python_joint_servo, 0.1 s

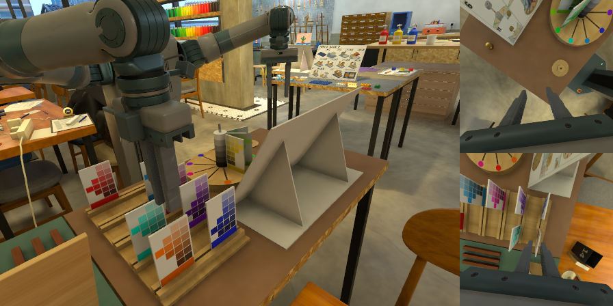R joints 103 36 -99 58 -80 94 -71, 753 -370 181, -1 1 -100, 100 5 0, 21. L joints 121 56 -110 120 -73 87 14, 503 303 190, 0 0 -100, -72 -70 0, 52. Torso joints 617. Base. Camera 1090 -546 431, -65 63 -43, 71 70 -6
right.servo_j([1.803, 0.632, -1.728, 1.019, -1.392, 1.649, -1.242])
right.gripper.move(0.021)
left.servo_j([2.111, 0.982, -1.923, 2.087, -1.268, 1.522, 0.246])
left.gripper.move(0.052)
torso.move(0.617)
base.move(0.000, 0.000, 0.000)

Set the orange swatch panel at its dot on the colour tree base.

right.servo_j([1.790, 0.629, -1.740, 0.983, -1.405, 1.630, -1.217])
